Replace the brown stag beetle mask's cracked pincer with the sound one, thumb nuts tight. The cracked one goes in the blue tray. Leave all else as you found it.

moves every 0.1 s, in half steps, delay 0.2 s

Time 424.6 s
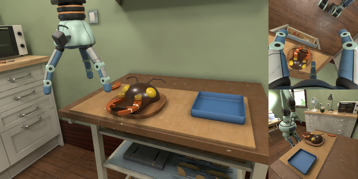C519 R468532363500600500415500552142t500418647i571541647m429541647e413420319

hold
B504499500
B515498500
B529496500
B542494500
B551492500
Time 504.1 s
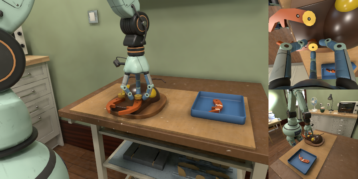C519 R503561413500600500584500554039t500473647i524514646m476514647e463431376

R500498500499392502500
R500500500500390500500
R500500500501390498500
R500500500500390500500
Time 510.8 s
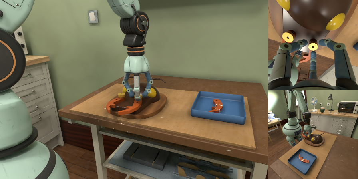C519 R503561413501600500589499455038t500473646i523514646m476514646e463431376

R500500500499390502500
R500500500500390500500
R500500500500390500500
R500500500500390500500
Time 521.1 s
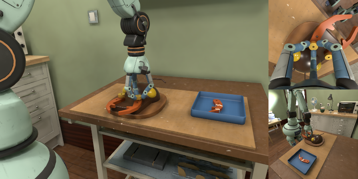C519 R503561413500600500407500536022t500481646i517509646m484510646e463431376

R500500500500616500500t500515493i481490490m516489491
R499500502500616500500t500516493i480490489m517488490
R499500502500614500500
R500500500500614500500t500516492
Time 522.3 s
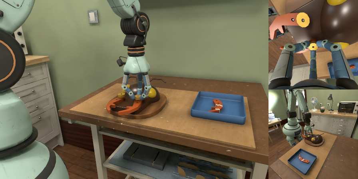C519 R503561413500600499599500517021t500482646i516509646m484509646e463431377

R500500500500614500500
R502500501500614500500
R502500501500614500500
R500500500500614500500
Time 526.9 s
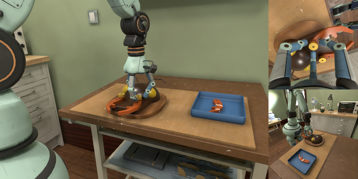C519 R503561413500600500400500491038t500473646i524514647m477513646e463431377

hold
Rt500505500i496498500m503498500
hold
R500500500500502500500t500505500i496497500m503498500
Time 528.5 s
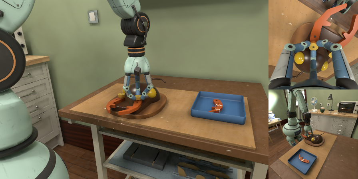C519 R503561413500600500418500558022t500482646i517509646m484510646e463432377

R499500502500608500500
R499500502500608500500
R499498502500606500500
R499498502500608500500
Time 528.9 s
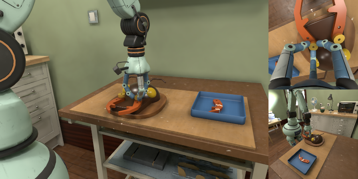C519 R503561413500600500486500599021t500482646i517509646m484509646e463432377

R501500503500608500500
R502500501500608500500i481489489
R502498501500608500500
R500498500501606498500
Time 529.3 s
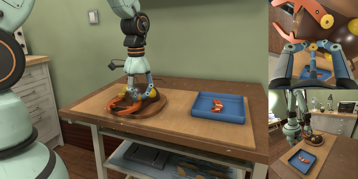C519 R503561413500600499563501578021t500482646i516509646m483509646e463432377

R500500500501608498500
R502500501500600500500
R502498501500564500500
R502498501500524500500
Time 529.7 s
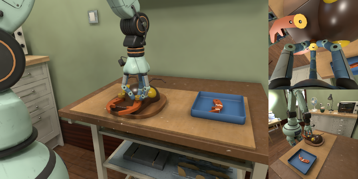C519 R503561413500600500600500509021t500482646i517509646m483509646e463431377

hold
hold
R500500500500524500500
R500500500500550500500
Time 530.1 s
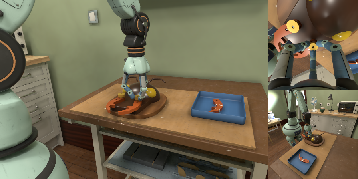C519 R503561413500600500599500490021t500482646i516509646m483509646e463432377

R502498501500560500500t500514493i484490491m515490491
R502498501500560500500t500512495i487492494m512492494
R500500500501560498500i486491493m513491493
R500500500499562497500t500515493i484490491m515490491
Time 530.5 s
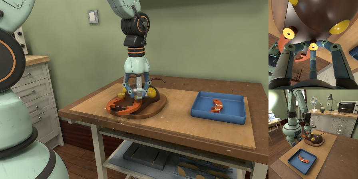C519 R503561413499600500590500456022t500482646i517509646m483509646e464432377

R502500501498562499500t500516492i481490489m517488489
R502500501500562500500t500512494i486493493m512491493
R502498501500562500500t500514494i484492492m514490492
R502498501500556500500t500515493i482492491m515488491
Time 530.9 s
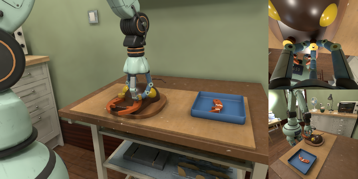C519 R503561413500600500565499424022t500481646i517508646m484510646e463432377

R500500500500536500500t500516493i480493490m516486490
Rt500514494i481496492m514486491
Rt500515493i479497490m515484489
Rt500516492i477496489m516483488
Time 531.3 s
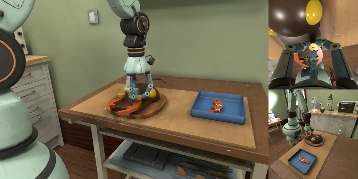C519 R503561414500600500531500405021t500482646i518505646m484512646e463432377

Ri477497489
hold
Rt500512494i482497492m513489492
Rt500504498i494499498m505496498
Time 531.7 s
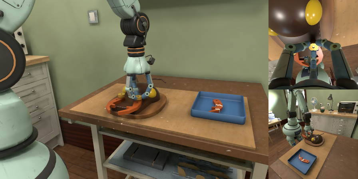C519 R503561414500600500532500405021t500482646i518506646m484510646e463432377

Rt500499500i501500500m499501500
Rt500497500i503501500m498502500
Rt500495500i504503500m496502500
Rt500482500i514511500m484508500
Rt500477500i518514500m481510501
Rt500482500i514512500m485508500
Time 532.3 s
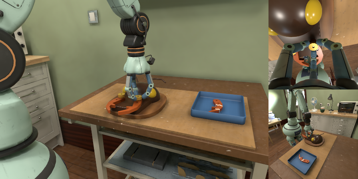C519 R503561413500600500532500405028t500479646i521507646m481512646e463431377

Rm492504500
Rt500498500
hold
R500498500
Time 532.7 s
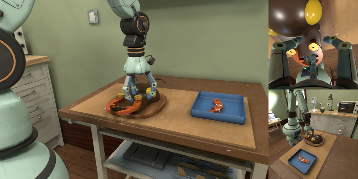C519 R503561413500600500531500405068t500457647i537520647m464521647e463431377

R500496500
R500484500
R500470500
R500452500
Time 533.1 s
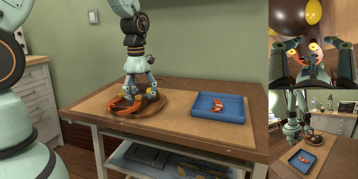C519 R503561413500600500531500405070t500457647i538521647m463522647e463431376

R498436499
R488420489
R479414476
R470426469
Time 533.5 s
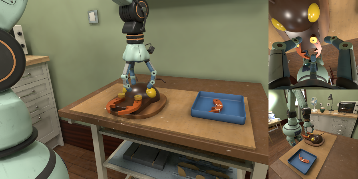C519 R503551413500600500531500405070t500457647i538521647m463522647e458427371

R466444467
R474462473
R483474481
R492486491
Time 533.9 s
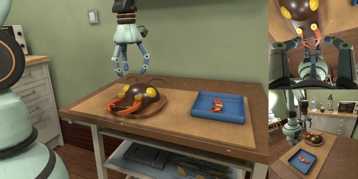C519 R496534406501600500531500405070t500457647i538521647m463522647e446421360

hold
R500500500
hold
hold
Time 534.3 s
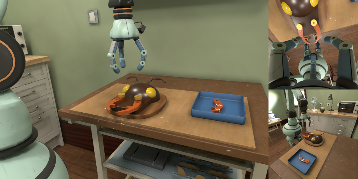C519 R494531405500600500531500405070t500457647i538521647m463522647e443419356

hold
hold
hold
hold
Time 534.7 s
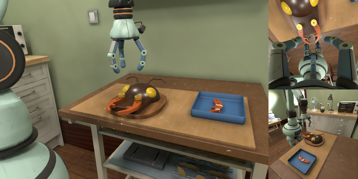C519 R494531405500600500531500405070t500457647i538521647m463522647e443419356

hold
hold
hold
hold
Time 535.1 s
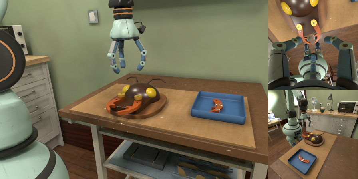C519 R494531405500600500531500405070t500457647i538521647m463522647e443419356

done
